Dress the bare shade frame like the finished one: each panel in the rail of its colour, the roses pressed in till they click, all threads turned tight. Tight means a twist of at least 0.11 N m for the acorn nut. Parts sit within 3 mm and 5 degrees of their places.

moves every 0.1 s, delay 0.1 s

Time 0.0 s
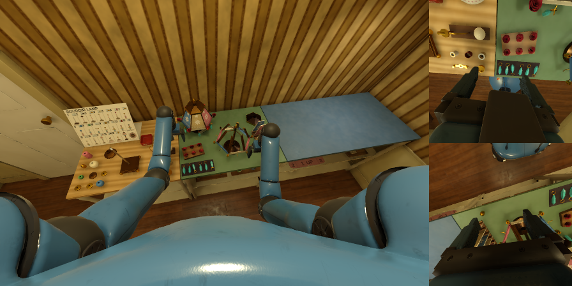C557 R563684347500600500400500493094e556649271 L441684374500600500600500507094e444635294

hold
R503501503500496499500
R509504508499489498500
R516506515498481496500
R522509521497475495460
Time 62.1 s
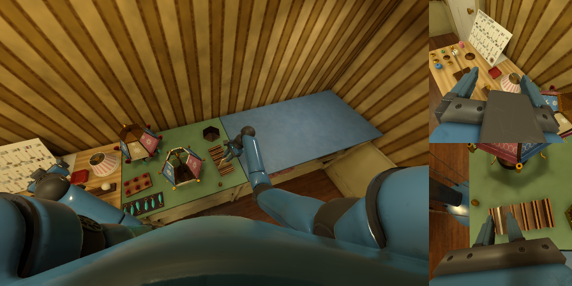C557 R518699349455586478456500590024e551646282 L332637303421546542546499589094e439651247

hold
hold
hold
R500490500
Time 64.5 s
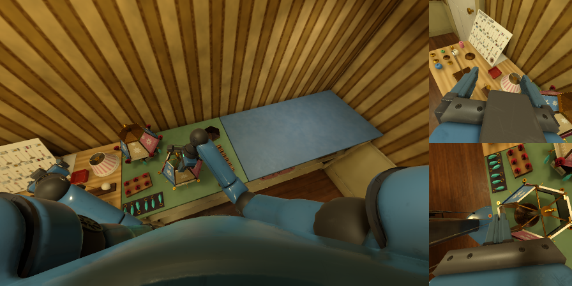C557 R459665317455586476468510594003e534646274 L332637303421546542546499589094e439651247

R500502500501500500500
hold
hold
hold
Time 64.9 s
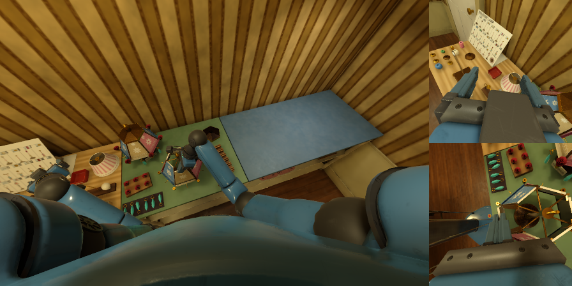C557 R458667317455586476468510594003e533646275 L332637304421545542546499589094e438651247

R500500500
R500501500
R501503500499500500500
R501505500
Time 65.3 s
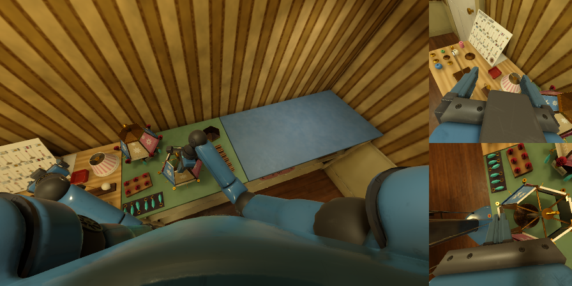C557 R458668317455586476468510594003e533646274 L332637303421546542546499589094e439651247

R500506500
R500506500
R499505500
R499505500
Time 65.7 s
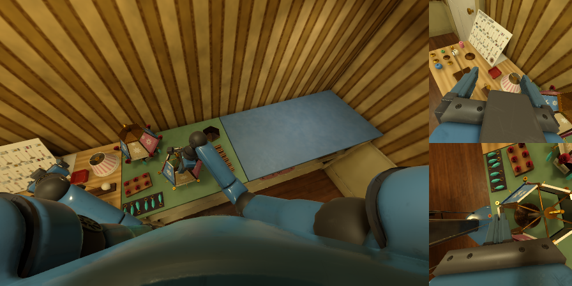C557 R458670317455586475468511594003e533646274 L332637303421546542546499589094e439651247

R500505500499500499500
R500505501
R500505502
R500505502499500500500
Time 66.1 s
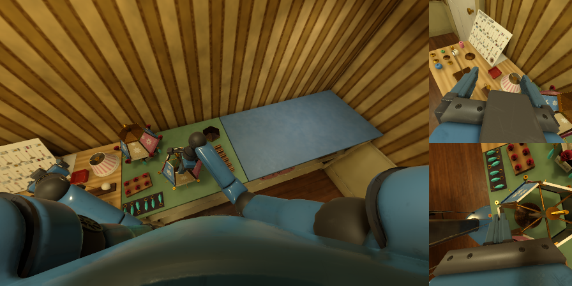C557 R458673317456586474468512594003e533646274 L332637304421545542546499589094e439651247

R500504501
hold
hold
R500500500
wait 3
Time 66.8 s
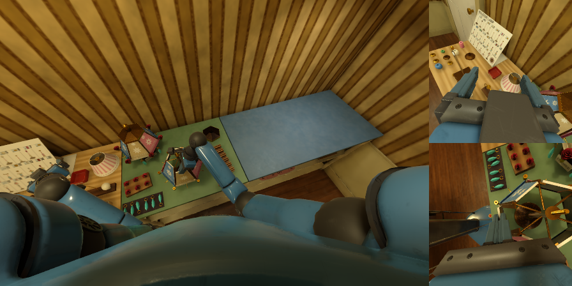C557 R458674318456586473468513594003e533646275 L332637304421546542546499589094e439651247

R500500500500500500510
hold
hold
hold
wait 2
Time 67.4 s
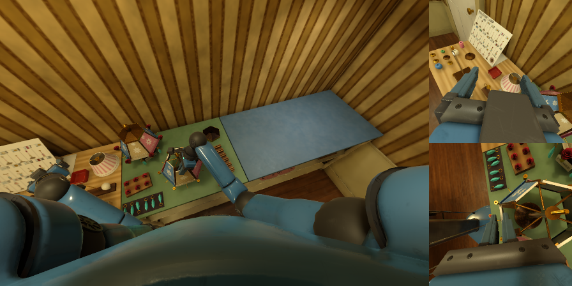C557 R458674318456586473468513594013e533646275 L332637304421546542546499589094e439651247

R500499501
R498500505
R497501509
R496501510
R496500510
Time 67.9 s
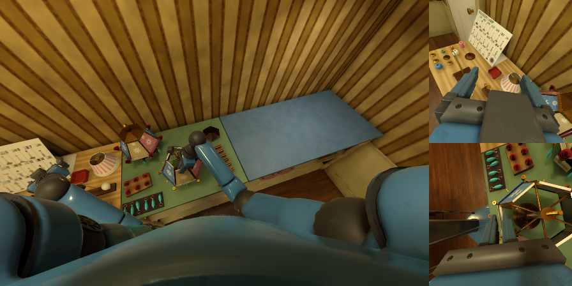C557 R457674320456586473468513594013e532645277 L332637304421545542546499589094e439651247

R497499510
R498499509
R499500505
hold
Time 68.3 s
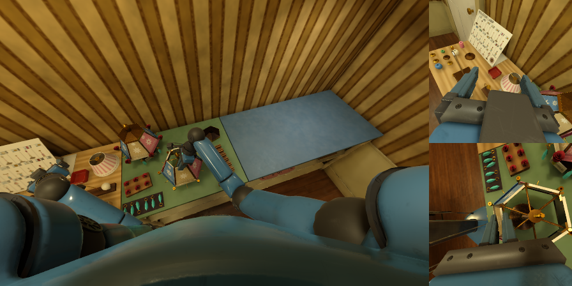C557 R455674324456586473468513594013e530643280 L332637303421546542546499589094e439651247

hold
R499490503 L504511499495501496500
R499481505501501500500 L508524497489503492500
R508480501502503499500 L512536496484505488500
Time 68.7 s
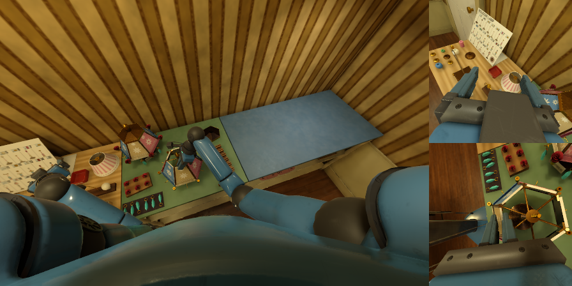C557 R455672325456586473468513594013e529643281 L333639303423549541547500588094e438651247

R519485494503505498500 L516546495480506485460
R533493486504509498500 L519550493478507483460
R544499482505511498500 L521550491477507483460
R550501486505513498500 L522549490477507483500
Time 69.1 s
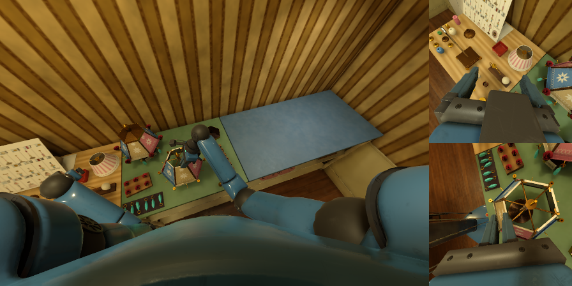C557 R463666323456588481477509597013e535646275 L339658301439574529556514582094e437651248

R552500493506514498500 L522549489478507482500
R552498503506514497500 L521550489479508483460
R551497512506515497500 L520550489479508484460
R550497520506515497500 L518550489480508487472
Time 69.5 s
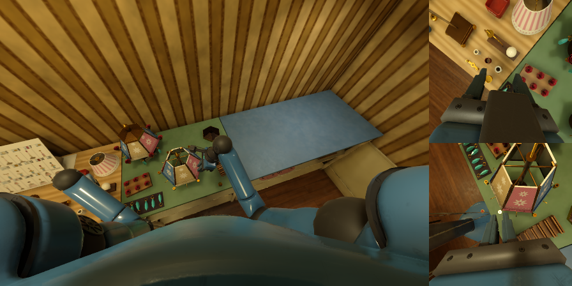C557 R485666320456590498497500600013e547651261 L348680297463593507570523568053e433650251

R550497524505514497500 L516549490482508490500
R551496525505514497500 L517549489484508492500
R551496525505514496500 L519547488484508491500
R551495524505514495500 L524542486482507487500
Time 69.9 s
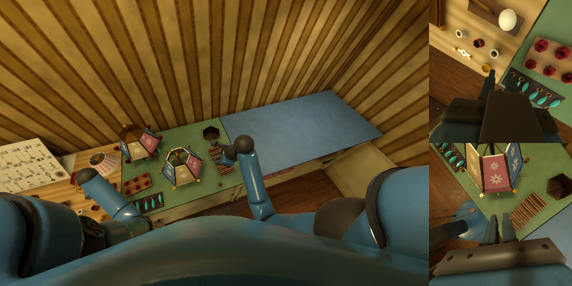C557 R508664330461591515519492598013e552651256 L356702292479596483581527551025e433650253

R551494522505514495500 L527534483481506484500
R552493520505515495500 L529522482480504481500
R554492518506515494500 L530511482480502479500
R554490516506516494500 L529503484481500480500
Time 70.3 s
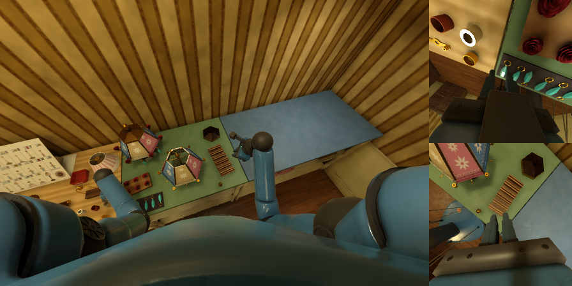C557 R530661339472591529539483591013e554652256 L368718285498590457591519536025e428648259

R554490514506516494500 L526498486482499482500
R555491514506516494500 L519499489487499486500
R556492514507517494500 L512503492492499491500
R556492515508517494500 L506503495496500495500
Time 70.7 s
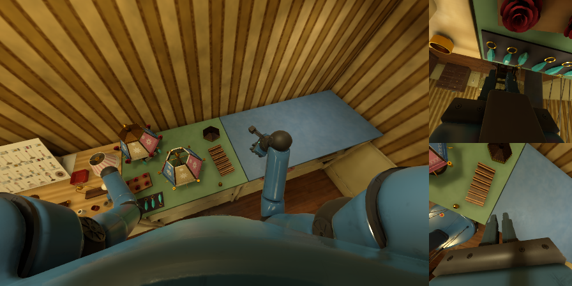C557 R553657345487590542557472577013e555651257 L379718279521574436594503534025e421645266

R556493515509516493500 L502501499
R556495515509515493500
R557496514509515493500
R555497513510514493500
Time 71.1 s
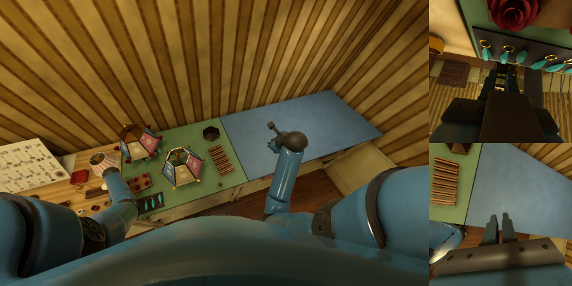C557 R578654352506584554570458557013e557651258 L381719277524570433594500534025e420644268

R551497512510513493500
R539498509507510494500
R527499506505507496500
R514499503503504498500
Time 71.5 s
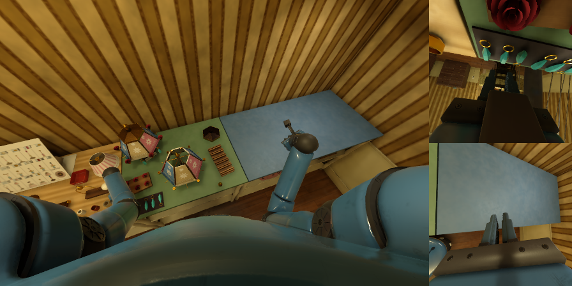C557 R598653356524576561575446538013e558651258 L380719277524571433594500534025e420644267

R504499501
hold
hold
L500506500
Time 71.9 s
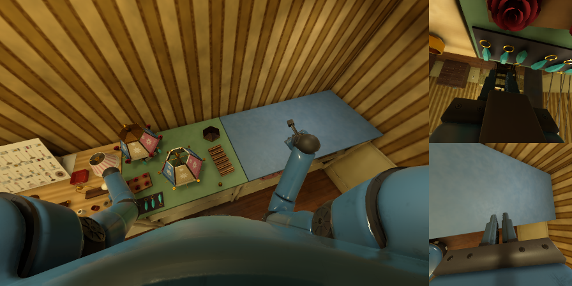C557 R602653357528574562575443534013e558651258 L381719277524571433594500534025e420644267

L500512500501499501500
L500513499
L501511497500500500500
L501507498
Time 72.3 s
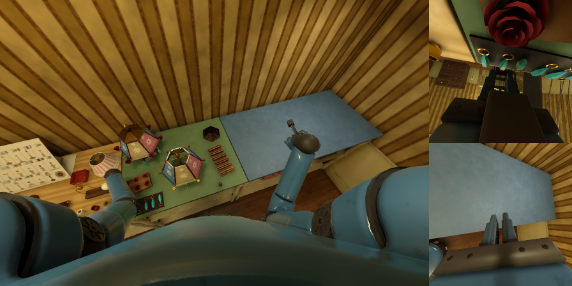C557 R602653357528574562575443534013e558651258 L381724277524571434594500535025e418643269

L501505500
L501504500
L501504500
L501505500
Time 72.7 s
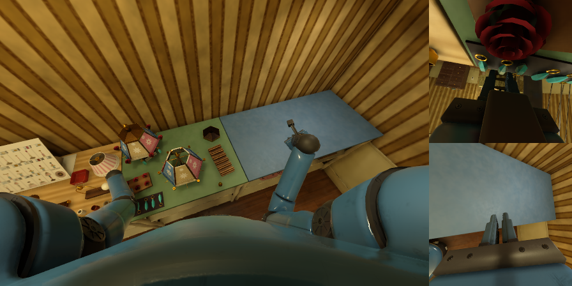C557 R602653357528574562575443534013e558651258 L381726277524571434594500534025e417642270

L500505501
L500503500
L500501500
L500500500500500500487
